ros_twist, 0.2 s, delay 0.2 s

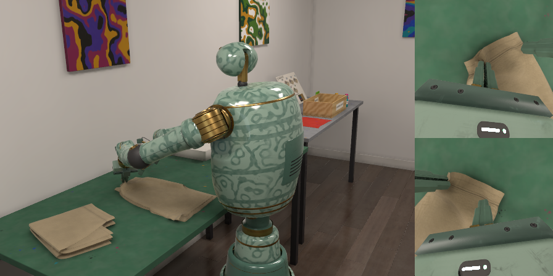R 653 -49 54, 44 33 -83, 61 -79 1, 0. L 658 60 53, 43 -32 -85, -62 -79 -2, 4. Base. Camera -674 1398 764, 52 -81 -27, -84 -54 -3

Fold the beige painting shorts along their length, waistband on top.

right_twist: {linear: {x: -0.002, y: -0.034, z: 0.030}, angular: {x: -0.02, y: 0.06, z: 0.44}}
right_gripper: {position: 0.037}
left_twist: {linear: {x: 0.045, y: 0.011, z: -0.038}, angular: {x: 0.00, y: 0.00, z: 0.00}}
left_gripper: {position: 0.000}
cmd_vel: {linear: {x: 0.000, y: 0.000}, angular: {z: 0.00}}
